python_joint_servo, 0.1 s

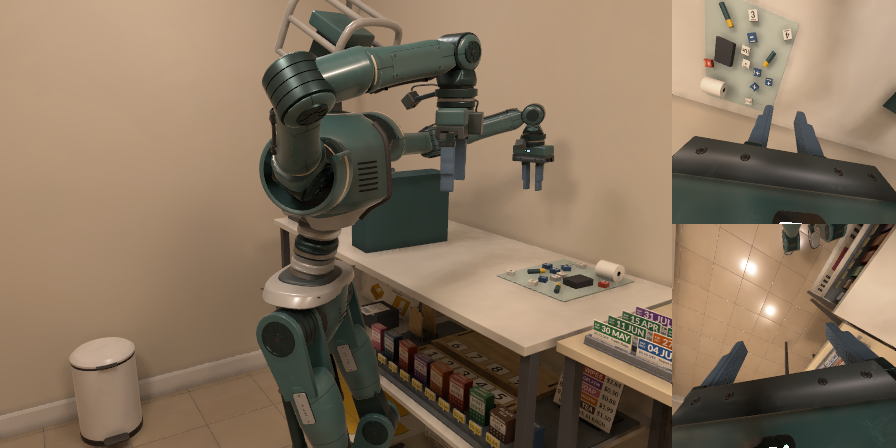R joints 146 55 -115 116 -53 98 -124, 343 -237 397, 0 0 -100, 0 100 0, 110. L joints 73 74 -55 79 81 -105 58, 448 532 254, 4 1 -100, -82 57 -3, 31. Torso joints 472. Base. Camera 504 -1208 562, -35 90 -24, 93 36 -2
right.servo_j([2.555, 0.960, -2.014, 2.017, -0.928, 1.707, -2.166])
right.gripper.move(0.110)
left.servo_j([1.266, 1.291, -0.957, 1.383, 1.407, -1.824, 1.009])
left.gripper.move(0.031)
torso.move(0.472)
base.move(0.000, 0.000, 0.000)

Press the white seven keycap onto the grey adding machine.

left.servo_j([1.207, 1.214, -0.981, 1.297, 1.355, -1.687, 0.843])
